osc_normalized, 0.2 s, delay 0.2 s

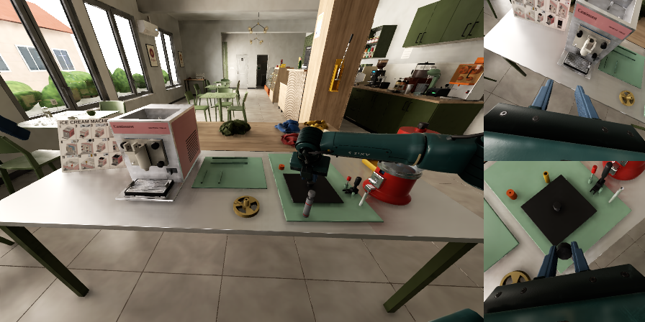R 536 -357 180, 33 -40 -85, -67 -74 9, 27. L 511 380 412, 64 0 -77, 0 -100 0, 43. Base. Camera 118 -19 526, 85 -18 -50, -20 -98 0

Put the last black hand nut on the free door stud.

[0.095, 0.293, 0.077, -0.151, -0.123, 0.022, 1.00, 0.000, 0.000, 0.000, 0.000, 0.000, 0.000, 0.22, 0.000, 0.000, 0.000]
